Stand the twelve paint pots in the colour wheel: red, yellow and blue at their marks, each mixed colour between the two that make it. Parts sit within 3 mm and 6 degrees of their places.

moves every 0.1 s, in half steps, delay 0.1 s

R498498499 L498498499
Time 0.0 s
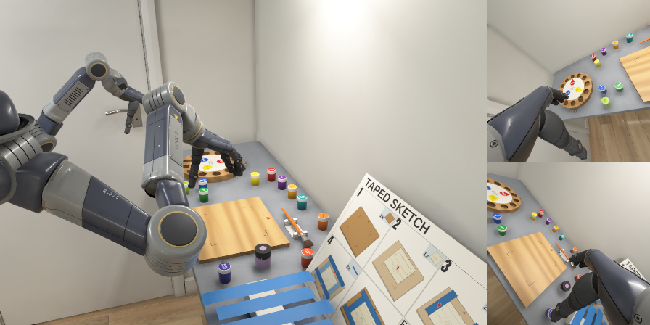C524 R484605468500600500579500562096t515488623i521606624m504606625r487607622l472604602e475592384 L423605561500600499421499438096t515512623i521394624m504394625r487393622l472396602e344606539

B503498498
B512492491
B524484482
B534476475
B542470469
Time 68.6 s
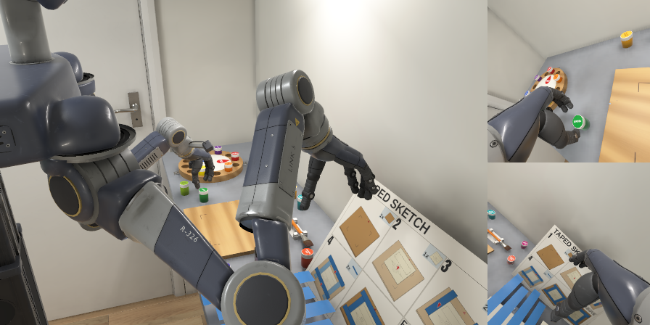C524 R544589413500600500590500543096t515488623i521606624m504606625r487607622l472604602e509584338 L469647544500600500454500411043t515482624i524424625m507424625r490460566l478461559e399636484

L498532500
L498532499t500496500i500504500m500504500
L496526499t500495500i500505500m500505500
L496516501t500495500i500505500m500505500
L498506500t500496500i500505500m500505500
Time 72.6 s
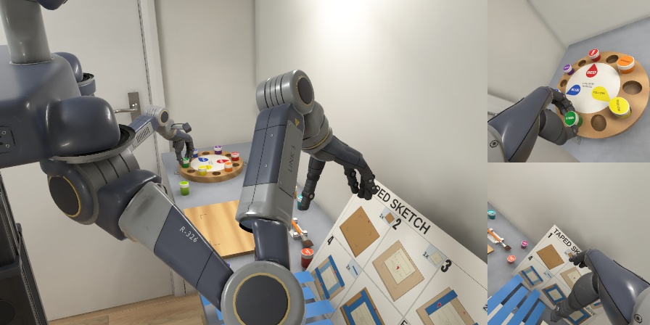C524 R544590413500600500590500543096t515488623i521606624m504606625r487607622l472604602e509584338 L447654600500600500454500411023t515474624i524435625m506436625r490457556l478458551e394625514

hold
hold
L500500500500498500500t501489497i499506498m500504499
Lt500496500i500502500m500501500
L498500499t500501500i500499500m500499500
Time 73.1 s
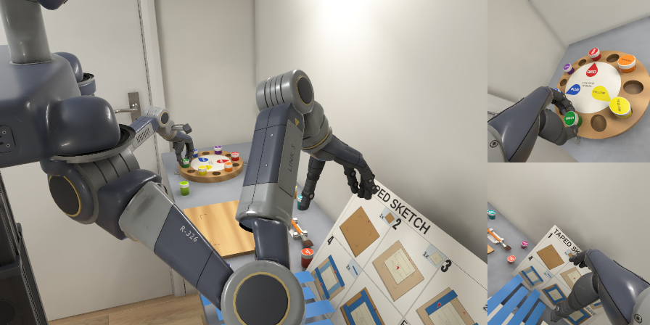C524 R544589413500600500590500543096t515488623i521606624m504606625r487607622l472604602e509584338 L447654600500600500455500411024t514474624i524435625m506435625r490457556l478458551e394625514

L498498499t500502500i500498500m500498500
L497478497t500503500i500497500m500497500
L500456492500502500500t500504500i500496500m500496500
L503442468t501506500i500491500m500492500r500502504l501502502e493496504
L504442439i500493500m500493500l501503503e491506488
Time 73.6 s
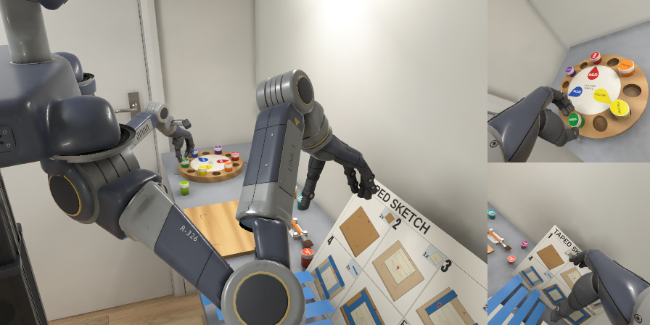C524 R544589413500600500590500543096t515488623i521606624m504606625r487607622l472604602e509584338 L447648598500600500455500411033t514478625i524430626m506431625r490457556l478458551e394624515

L507456416r500502507l500502505
L509472401r500500504
L512488394m500499500r500500504l501500503
L511500392l501500502
L510514397r500500502
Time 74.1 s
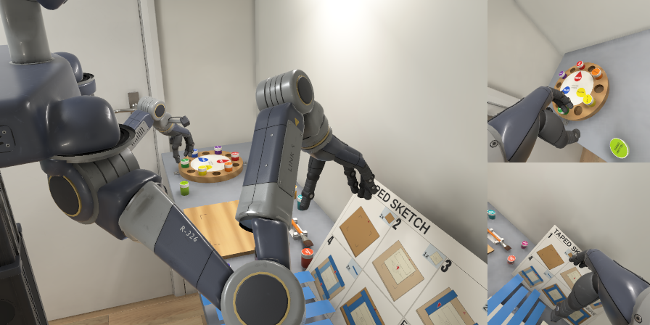C524 R544589413500600500590500543096t515488623i521606624m504606625r487607622l472604602e509584338 L449640574500600501455501411043t515482625i524424626m506424625r490459564l479461557e393630504

L509526407r500500502l500500502
L505534435
L502534465r500501501
L501522485
hold
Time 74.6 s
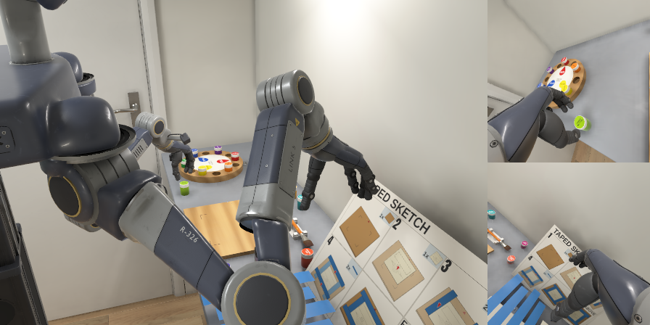C524 R544589412500600500590500543096t515488623i521606624m504606625r487607622l472604602e509584338 L451647557500600500455500411043t515482625i524424626m506424625r490460566l478461559e398637483

hold
hold
L498512499
L498524499
L498532500
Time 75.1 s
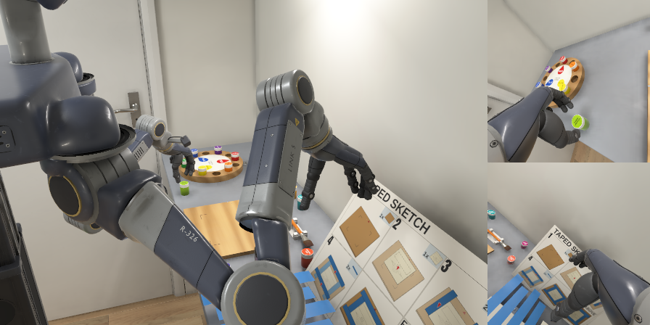C524 R544589413500600500590500543096t515488623i521606624m504606625r487607622l472604602e509584338 L451649556500600500454500411043t515482625i524424626m506424625r490460566l478461559e398637481

L498532500t500495500i500505500m500504500
L498526499i500506500m500505500
L498516500t500495500i500506500m500505500
L498508500t500495500i500506500m500505500
Lt500496500i500506500m500505500
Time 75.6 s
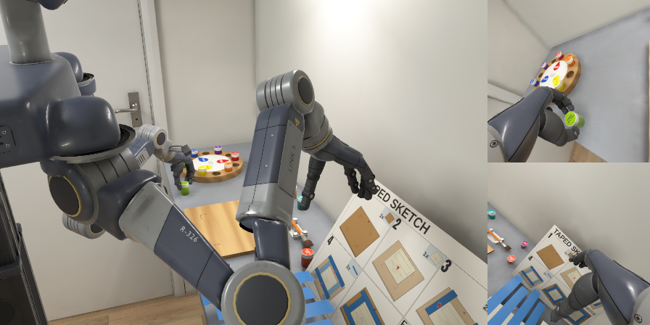C524 R544589413500600500590500543096t515488623i521606624m504606625r487607622l472604602e509584338 L451656557500600500454500411032t515477625i524431626m506430625r490460566l478461559e400637475

Lt500495500i500506500m500505500
Lt499500500i499502500m500505500
Lm500505500
Lt500495499i499504499m500501499
L498496500t501488498i500506499m500501499r500500498l501499499
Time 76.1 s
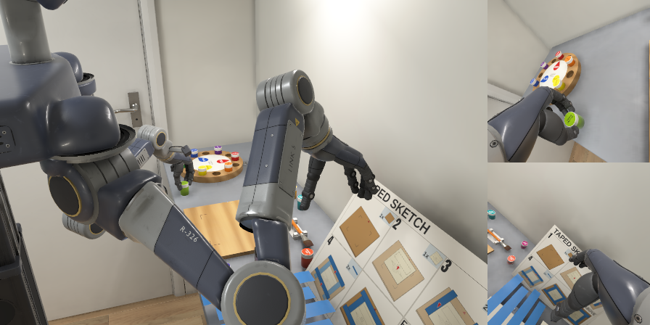C524 R544589413500600500590500543096t515488623i521606624m504606625r487607622l472604602e509584338 L451656557500600500454500411025t515476625i524435626m506436626r490460566l478461559e400637475

L499478502t501486497i500507498m500503498r500500497l501500497
L498460511i499507498r500500497l501500497
L500450535t502488497i498508498m500505498r500500497e475488582
L503448563t502487497r500500497l501500497e469478612
L502460584i499509498m500505498r500500497e476470615
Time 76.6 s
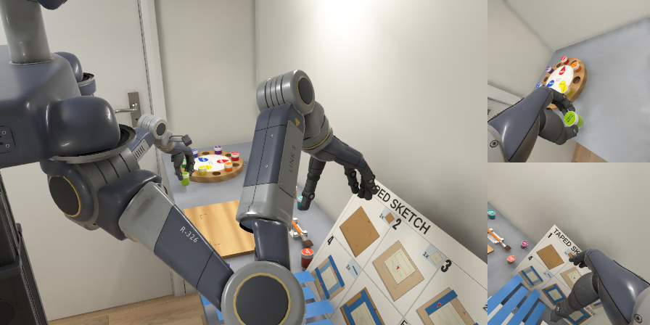C524 R544589412500600500590500543096t515488623i521606624m504606625r487607622l472604602e509584338 L452647562500600500455500411023t515473625i524435626m506435625r490460562l479461556e397636485

L504478594r500500497l500500498e487466600
L503496596t502486496m500506498r500499497l500500498
L502508586t502484496i498510497l500499498
L502520561m500507498r500499498
L500524535l500499499
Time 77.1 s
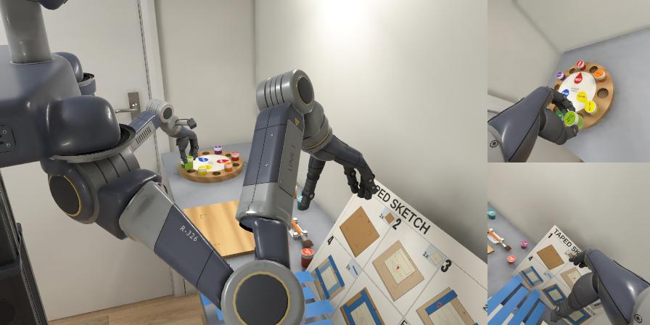C524 R544589413500600500590500543096t515488623i521606624m504606625r487607622l472604602e509584338 L453646587500600499454499411023t515473625i524436626m506436625r490459558l479460552e394627511

L499516513r500499499l500499499
hold
hold
L498500499r499499499l500499499
hold
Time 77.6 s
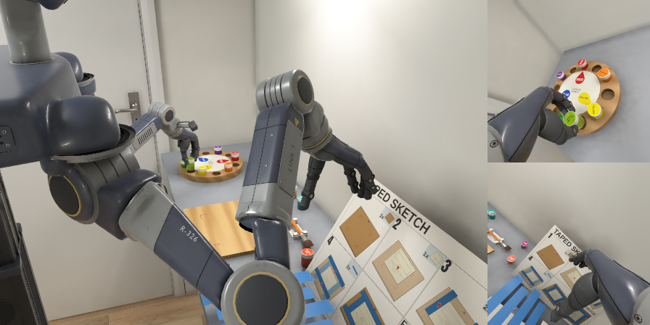C524 R544589413500600500590500543096t515488623i521606624m504606625r487607622l472604602e509584338 L453648589500600500454500411023t515474625i524436626m506436625r490458557l478459551e394627511

L498504500
L500508500
L500514498
L497518497
L498520499
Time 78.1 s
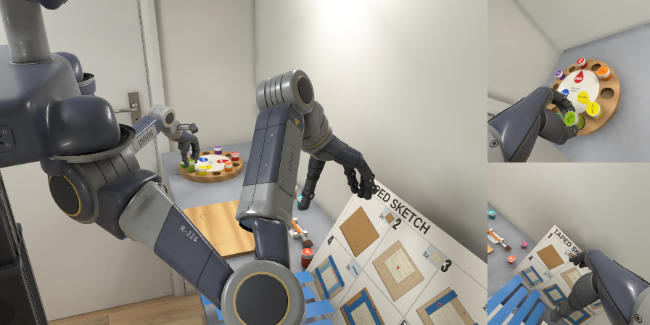C524 R544589413500600500590500543096t515488623i521606624m504606625r487607622l472604602e509584338 L453651589500600500454500411023t515474625i524436626m506436625r490458556l478458551e395628510

L498520499
L498512499
hold
hold
Lt502488497i499507498m499505498r500499500
L500500500500502500500t501496499i500503499m500502499r500499500
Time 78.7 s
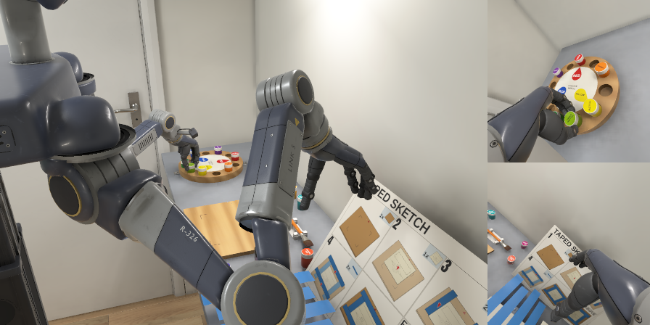C524 R544589413500600500590500543096t515488623i521606624m504606625r487607622l472604602e509584338 L453654589500600500454500411023t515474625i525436626m506436625r490458556l478458551e395628509

Lt500501500i500499500m500499500r500501500
L498498499t500502500i500498500m500497500r500501500
L500482498t500503500i500496500m500496500
L502464493t500504500i500496500m500496500
L514458474500502500500t500507500i499489500m500491500r500500503l501502502e498494511
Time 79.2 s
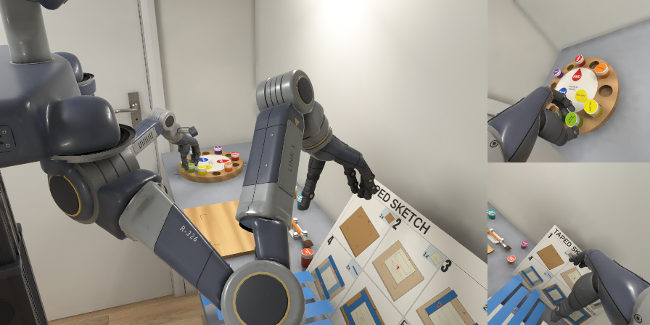C524 R544589413500600500590500543096t515488623i521606624m504606625r487607622l472604602e509584338 L454650589500600500454500411031t515478625i525432626m506432625r490458556l478458550e395628510

L530462452500506500500t500505500i499492500r500501503l501502505
L543468432500512500500i499495499r500501507l500501504
L555476419500514500500l500499504
L557482414500514500500l500501504
L557486412500516500500r500500502l501501504
